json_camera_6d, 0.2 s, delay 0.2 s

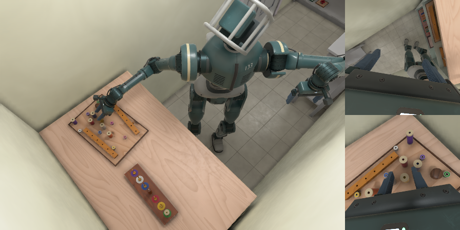R -444 -1 1489, -64 55 54, -35 -83 42, 46. L 575 -65 1108, 1 45 89, -100 4 0, 110. Base. Camera 1421, -1 -45 -89
{"right": {"position": [-0.444, -0.001, 1.489], "rotation": [-0.681, -0.079, -0.728, -0.354, -0.834, 0.422], "gripper": 0.046}, "left": {"position": [0.575, -0.065, 1.108], "rotation": [0.033, 0.892, -0.451, -0.999, 0.035, -0.003], "gripper": 0.110}, "base": [0.000, 0.000, 0.000]}

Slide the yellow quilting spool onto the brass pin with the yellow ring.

{"right": {"position": [-0.443, 0.003, 1.496], "rotation": [-0.681, -0.079, -0.728, -0.354, -0.834, 0.422], "gripper": 0.046}, "left": {"position": [0.575, -0.065, 1.108], "rotation": [0.033, 0.892, -0.451, -0.999, 0.035, -0.003], "gripper": 0.110}, "base": [0.000, 0.000, 0.000]}
